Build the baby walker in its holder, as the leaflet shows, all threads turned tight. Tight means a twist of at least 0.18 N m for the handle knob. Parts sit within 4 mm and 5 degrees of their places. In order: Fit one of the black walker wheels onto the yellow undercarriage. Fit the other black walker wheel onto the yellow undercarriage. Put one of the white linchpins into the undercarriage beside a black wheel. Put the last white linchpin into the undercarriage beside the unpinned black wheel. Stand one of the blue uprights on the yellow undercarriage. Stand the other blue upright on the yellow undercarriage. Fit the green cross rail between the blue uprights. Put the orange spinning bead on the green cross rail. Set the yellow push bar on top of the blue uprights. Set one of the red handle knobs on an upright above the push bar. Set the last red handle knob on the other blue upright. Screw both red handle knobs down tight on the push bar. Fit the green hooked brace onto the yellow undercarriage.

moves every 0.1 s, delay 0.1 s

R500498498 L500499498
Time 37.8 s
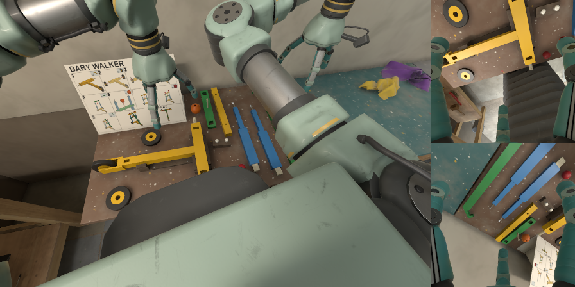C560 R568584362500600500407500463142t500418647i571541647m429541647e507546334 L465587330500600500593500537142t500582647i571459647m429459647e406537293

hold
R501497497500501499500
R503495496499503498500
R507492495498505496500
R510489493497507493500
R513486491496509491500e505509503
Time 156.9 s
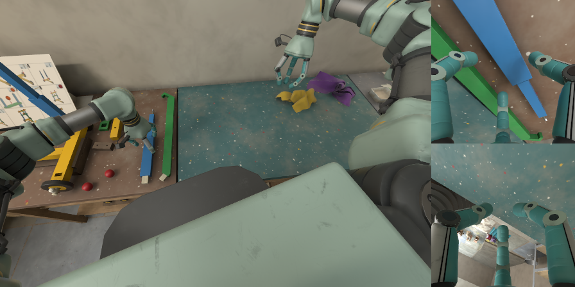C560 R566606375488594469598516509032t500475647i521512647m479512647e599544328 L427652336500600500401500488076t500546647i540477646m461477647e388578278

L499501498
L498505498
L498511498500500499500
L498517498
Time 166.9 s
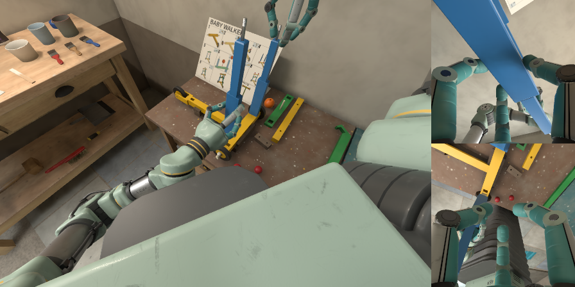C560 R540554352500600500573499432032t500475647i520512647m479512647e601520320 L514596330562499578422500562047t500537647i524484645m477484645e420625260

hold
hold
L500499500500499500500
hold
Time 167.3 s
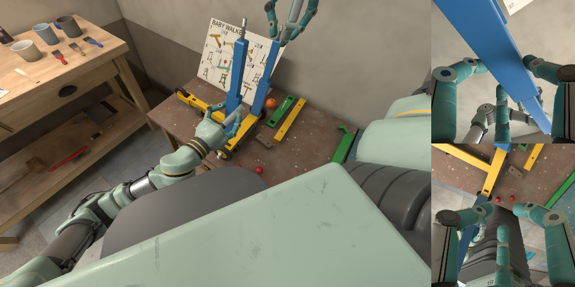C560 R539554353500600500573500432032t500475647i520512647m479512647e597520323 L513596330562500578422499562047t500537647i524484645m477484645e416625261

hold
hold
hold
hold
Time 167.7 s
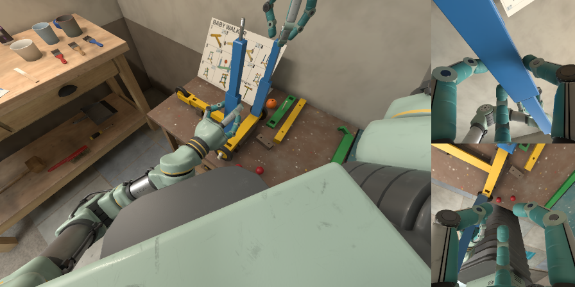C560 R539554353500600500573500432032t500475647i520512647m479512647e598520322 L513597331562500579421500562047t500537647i524484645m477484645e417625260

hold
hold
hold
R503497502500504500500t500499500i502501500m499501500 L499502498
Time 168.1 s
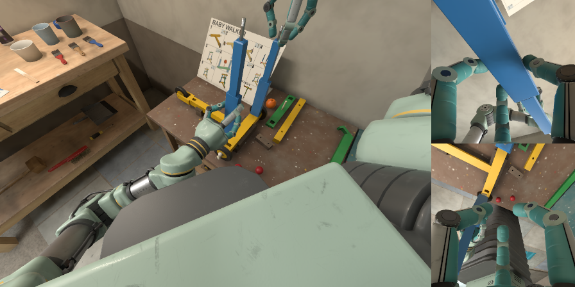C560 R539554353500600500573500432032t500475647i520512647m479512647e597520322 L513597331562500579421499562047t500537647i524484645m477484645e417625261

R508495506500509500500t500491500i509505500m492505500 L500507498
R517492513499518500500t500485500i513508500m487508500 L501513497
R525489520499525500500 L501516497
R534488529498534500500 L501518497
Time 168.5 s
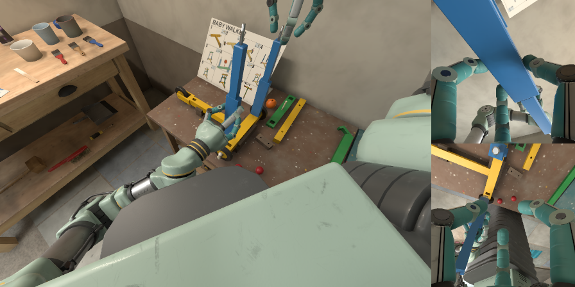C560 R542553356500600499565499424053t500465647i529517647m471517647e598520322 L513599330562500579421499562047t500537647i524484645m477484645e417626259

R540489536499541499500 L500518498
R544496540498547499500 L500515498
R544504541498549498500e497500502 L499511498
R541517539498550498500e497508506 L499506498
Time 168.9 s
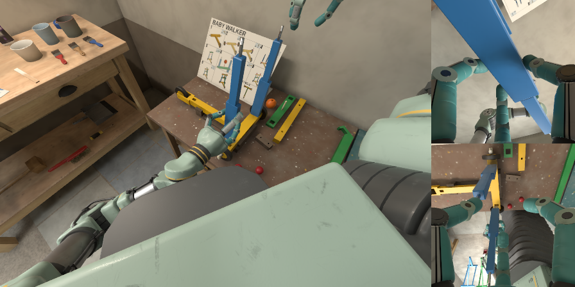C560 R555550367499600497525497403063t500460647i534520647m466520647e599518320 L513605330562500579421499562047t500537647i524484645m477484645e417629255

R538528536499550498500
R532540531499550497500
R527548527500550497500
R521555521500550497500
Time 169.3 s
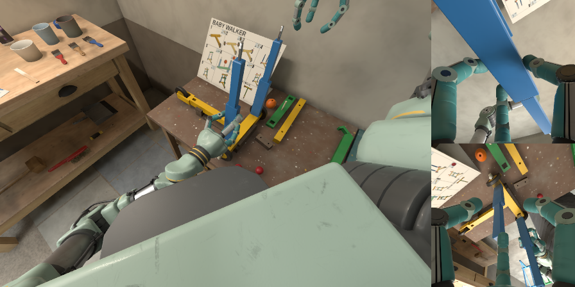C560 R567560379499600495470495405063t500460647i534520647m466520647e599522322 L513607330562500579421499562047t500537647i524484645m477484645e417629254

R517559517500550497500
R514561514500550498500
R512563512501550498500
R511564510501550498500
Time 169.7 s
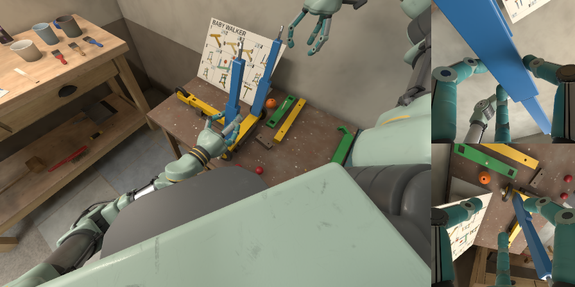C560 R573579385499600495424496435063t500460647i534520647m466520647e601535325 L513607330562500579421499562047t500537647i524484645m477484645e417629254

R510564509501550498500
R510565508501550498500
R510565508502550498500
R510568508502549498500
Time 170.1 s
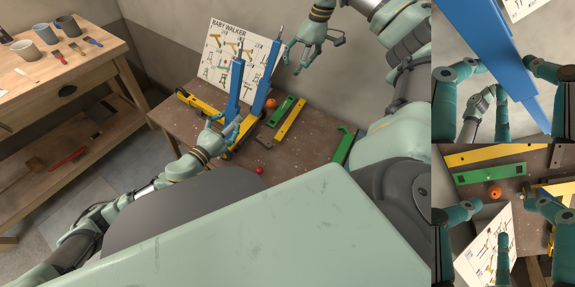C560 R576601389499600496401498484063t500460647i534520647m466520647e602548326 L513607330562500579421499562047t500537647i524484645m477484645e417629254

R511570508502548498500
R511572508502545498500
R511572507502541499500
R509565506502533499500
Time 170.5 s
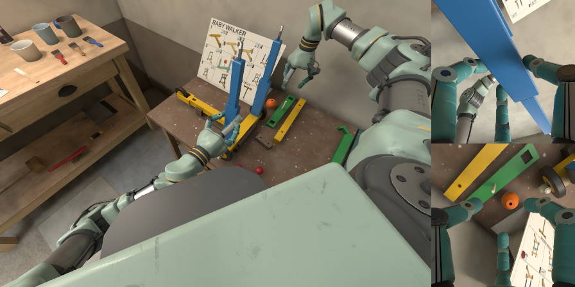C560 R580624392500600498407501535063t500460647i534520647m466520647e602560326 L513607330562500579421499562047t500537647i524484645m477484645e417629254

R508554504502526499500
R505538503502517499500
R503525501502510500500
R501512499
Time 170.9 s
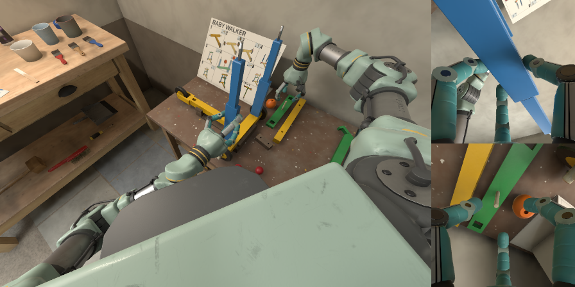C560 R582641394500600499420501560063t500460647i534520647m466520647e599570326 L513607330562500579421499562047t500537647i524484645m477484645e417629254

R500505498
hold
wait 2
L500499499
L500501498500500499500
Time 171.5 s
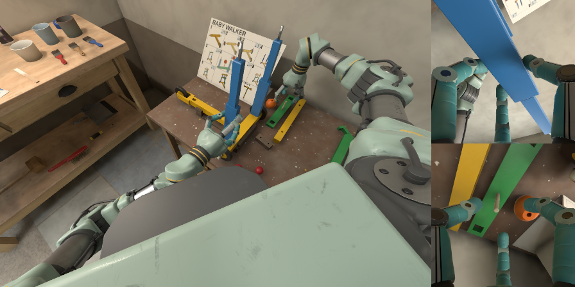C560 R583644394500600500422500562063t500460647i534520647m466520647e599573326 L513607330562500579421499562047t500537647i524484645m477484645e417629254

L501503498
L501506497
L500507498
L500509498
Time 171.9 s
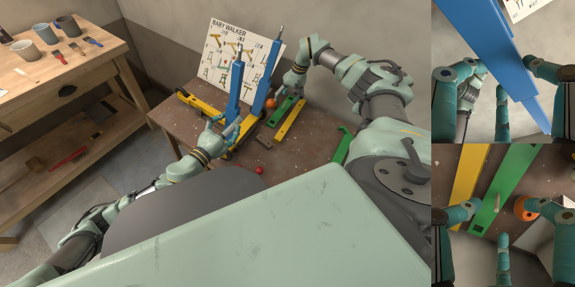C560 R583644394500600500422500562063t500460647i534520647m466520647e599573326 L514608330562499579421500562047t500537647i524484645m477484645e418630253

L499511498
L500514498
L499516498
L500516499
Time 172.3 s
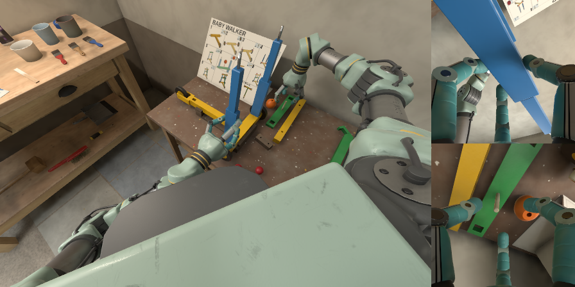C560 R583644394500600500422500562063t500460647i534520647m466520647e599573326 L514612329562499579421500562047t500537647i524484645m477484645e418632250

L499512499
L499508499
L499503499
hold
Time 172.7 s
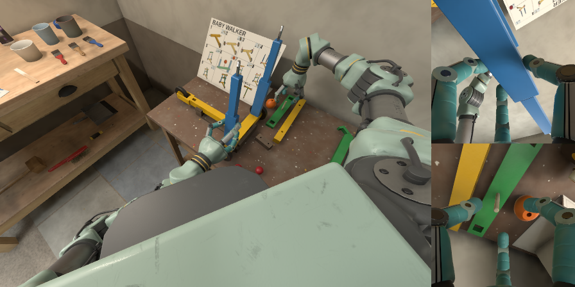C560 R583644394500600500422500562063t500460647i534520647m466520647e599573326 L514617329562499579421500562047t500537647i524484645m477484645e419633247

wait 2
R499501499
R499506499
R499515499499501500500
R500523498
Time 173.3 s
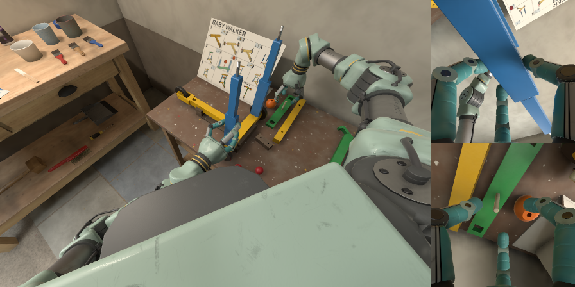C560 R583645395500600500422500562063t500460647i534520647m466520647e598573326 L514617330562499579421500562047t500537647i524484645m477484645e419633247

R500530498
R500533498
R499531498
R500527498
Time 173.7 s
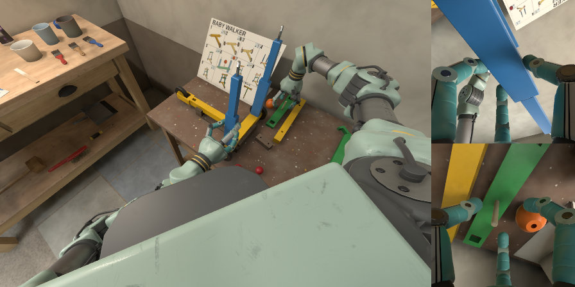C560 R583654394500600499422500563063t500460647i534520647m466520647e595577327 L514617330562499579421500562047t500537647i524484645m477484645e419633247

R500520498
R500513499
hold
hold
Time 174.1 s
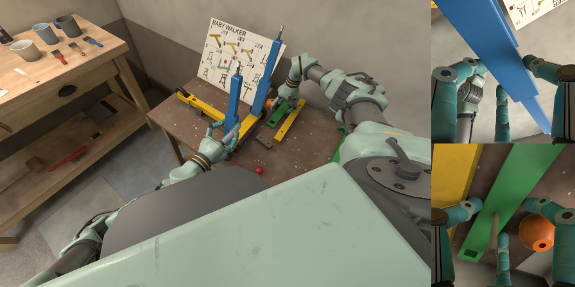C560 R583662394500600499422500563063t500460647i534520647m466520647e592582328 L514617330562499579421500562047t500537647i524484645m477484645e419633247

R499499498
Rt500501500
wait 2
Ri495497500m505497500
hold
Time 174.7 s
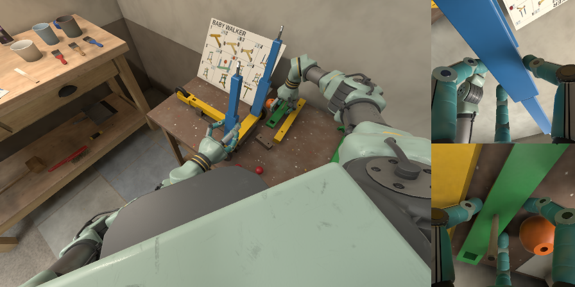C560 R583663395500600499422500563063t500461647i534520647m466520647e591582328 L514617330562499579421500562047t500537647i524484645m477484645e419633247

Ri495497500
Ri495497500m505497500
Rm505497500
Rt500502499i498498499m502499499
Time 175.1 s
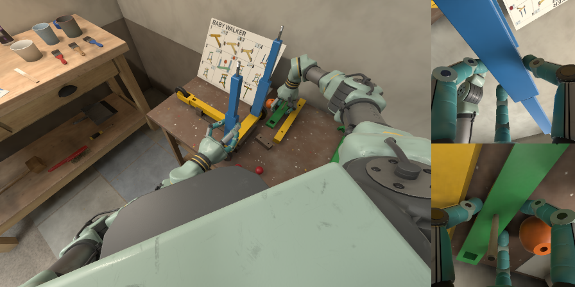C560 R583663395500600500422500563055t500461647i528517647m471517647e591582328 L514617330562499579421500562047t500537647i524484645m477484645e419633247

Rt500507499i495496498m505497498
Rt500510498i492494497m508495497
R499496499t500510498i491493497m509494497
R499492499t500511497i491492496m508493497
R499485499t500512497i494492497m505493498
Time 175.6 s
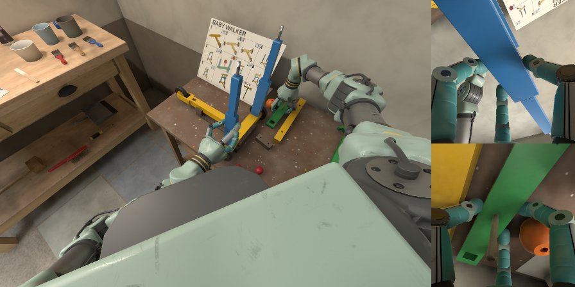C560 R583663394500600499422500563047t500462647i524516646m476516645e591582328 L514617330562499579421500562047t500537647i524484645m477484645e419633247

R500477498t500511498i497493498m502493499
R500475498
R500477498i498492498m501492498
R499483498
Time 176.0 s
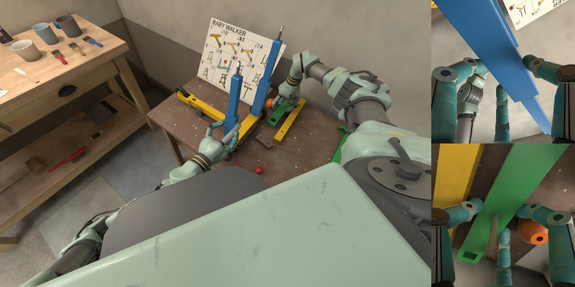C560 R583658394500600499422500563045t500462647i521515645m478515645e594579327 L514617330562499579421500562047t500537647i524484645m477484645e419633247

hold
Ri494494498m506495498
hold
hold
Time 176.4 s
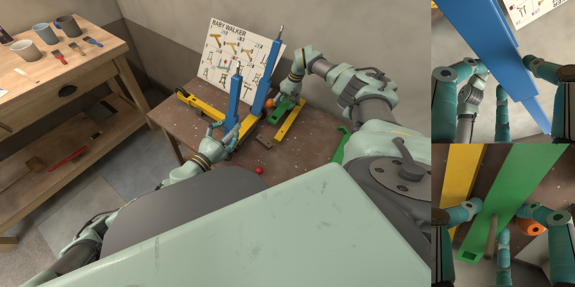C560 R583654394500600499422500563044t500462647i521515645m478515645e595578327 L514617330562499579421500562047t500537647i524484645m477484645e419633247

R499492494 L500499498t500493498i500504499m499503499
R498485489500499500500 Lt500501500i500500501m501500500
R497473480 Lt500502500i501499500m499499500
R495462471499499500500 L499499498t500502500i503499500m497499500
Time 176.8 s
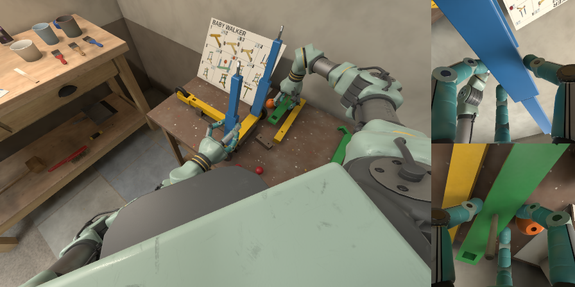C560 R583652393500600499422500562043t500462647i520515645m479515645e597577326 L514617329562499579421500562048t500539647i524484646m477484645e419633247

R492449461498499500500 L497499496t500503500i504498500m496499500
R488440454497499501500t500511497i496493497m503494498 L494499493t500507500i511495501m488495501
R484433450 L488499488t500505500i510496501
R479430449498499501500 L482499486499500502500t500501500i508497501m491497501
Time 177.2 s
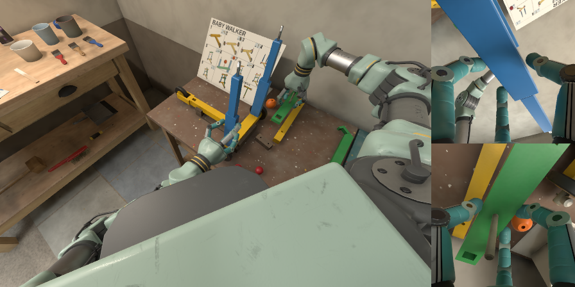C560 R580637381500600498421501562043t500462647i520515645m479515645e608569320 L513617328562499579421500562062t500544647i530480646m470481646e418633246

R475428450498499500500 L472500490497500505500i505499500
R471428452498498500500 L463501498495500510500t500498500
R468428456 L451503510492500516500
R464428459498499500500 L443505519490500522500
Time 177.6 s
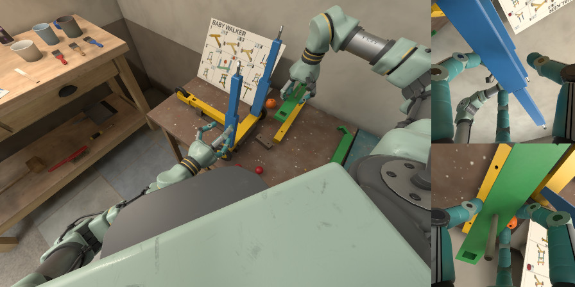C560 R572614366500600497420502560043t500462647i520515645m479515645e616560313 L504618327561506579421497562069t500544647i537479646m464479647e410631245

R461428464i496492498m503493498 L435507525487501528500
R458427468 L430510525485503532500
R455427473 L425512520482505534500
R452426478500500499500e470461527 L422514511481507535500
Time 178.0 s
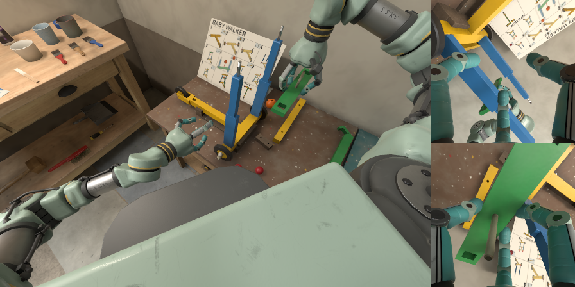C560 R561592355500600496420502560043t500462647i520515645m479515645e615554315 L484622334557534575425483564070t500543647i537479646m464479647e390610257

R449427484e461449529 L420514501480509535500
R447428491501501499500e457441526 L419513491480511534500
R447431498501501499500e452440523 L420511483479513533500
R448436505501501499500e449442519 L422510476478515531500
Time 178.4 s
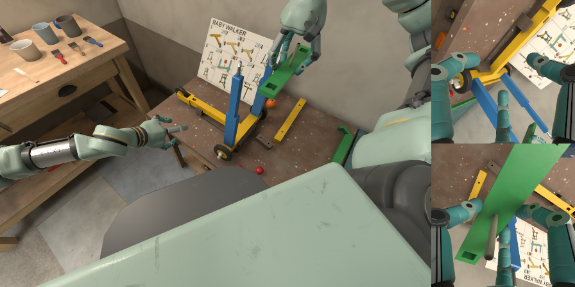C560 R545570350501600497420503560043t500462647i520515645m479515645e605540323 L459628334544568559441472576070t500543647i537479646m464479647e375576264

R453449509501501498500e450452516 L424507470477517530500
R460463510502501499500e456465513 L427504465477519529500e500431497
R471484508 L429499462477520527500e500450494
R481501506501501500500i497492497m502493498 L433497460477521526500e498469491
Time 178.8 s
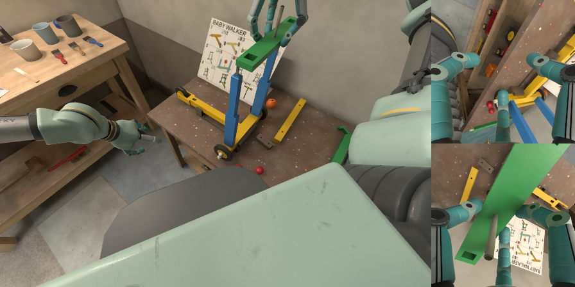C560 R530554353503600498421504561043t500462647i520515645m479515645e590523329 L434631324525591533466476591070t500543647i537479646m464479647e372547264

R490513503 L442494462478520522500e499479493
R496519501 L452493466480518519500e499489495
R499518499 L464494474485514514500e499497497
R500514499 L475495482489510510500e500500500
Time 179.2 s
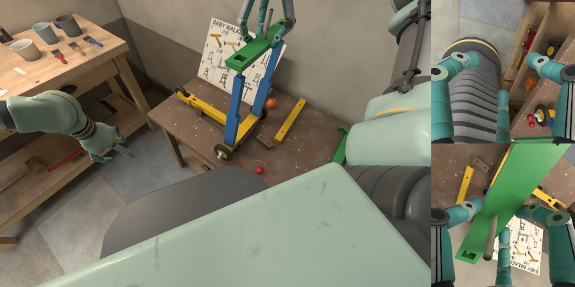C560 R527558355503600498422503562043t500461647i520515645m479514645e586524331 L414630312507599508489493599070t500543647i537479646m464479647e370538260

L486497489e500500500
Le501501502
Ri498492498 L498499497499501501500
hold
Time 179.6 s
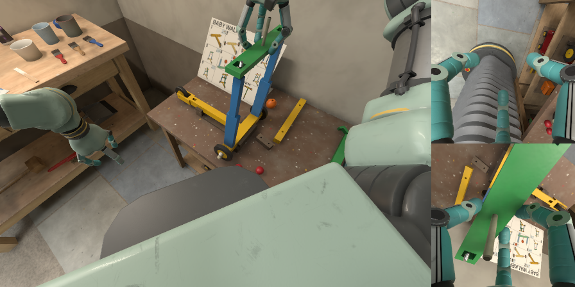C560 R526561355503600498422503562043t500461647i520515645m479514645e586527332 L409629308501600501496499600070t500543647i537479646m464479647e370538259

hold
hold
hold
hold
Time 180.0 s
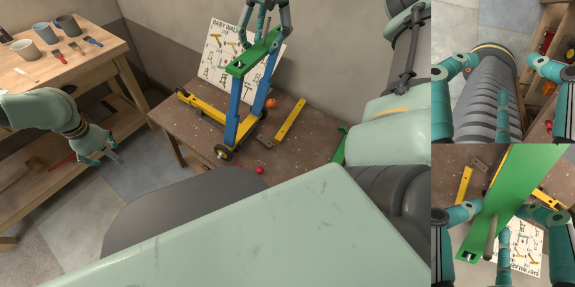C560 R526561355502600498422503562043t500461647i520514645m479514645e586527332 L409629308500600500496500600070t500543647i537479646m464479647e370538259

R501499499 L501499500
hold
hold
hold
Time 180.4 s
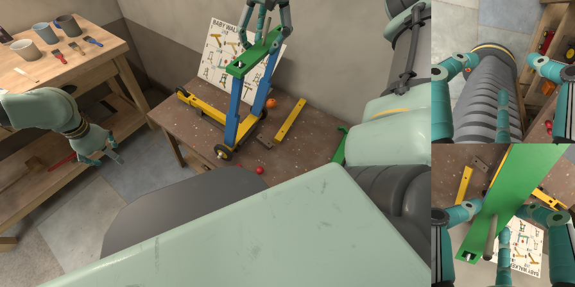C560 R527561355502600498422503562043t500461647i520514645m479514645e586527332 L409629309500600500496500600070t500543647i537479646m464479647e370538259

hold
R500500498
R500501498
R500504498501499499500
R501506498i499492498m501493498
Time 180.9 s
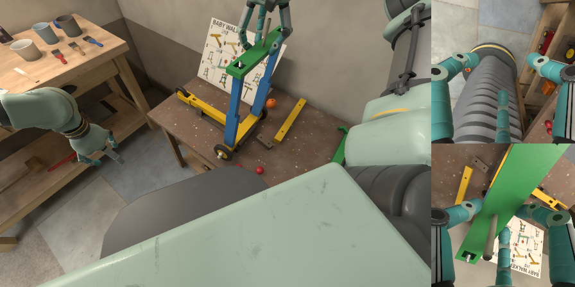C560 R527561355503600498422503562043t500461647i520514645m479514645e587527332 L409629309500600500496500600070t500543647i537479646m464479647e370538259

R501508498
R501508498
R500506498
R500504498
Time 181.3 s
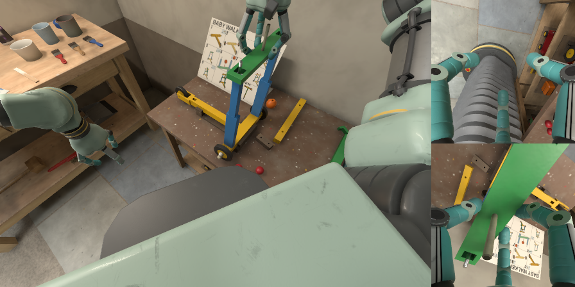C560 R527564355503600499421503561043t500461647i520514645m479514644e587529332 L409629309500600500496500600070t500543647i537479646m464479647e370538259

hold
hold
hold
R500503499
R500508499499500500500
